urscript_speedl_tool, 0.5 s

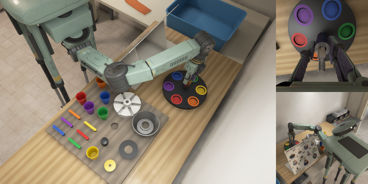R 281 842 603, 0 100 0, 74 0 67, 32. Base. Camera 1826, 3 85 53, 100 -4 0

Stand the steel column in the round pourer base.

speedl(in_tool([0.000, 0.000, 0.017, 0.00, 0.00, 0.00]), a=5)
rq_move(141)
set_base([0.000, 0.000, 0.000])
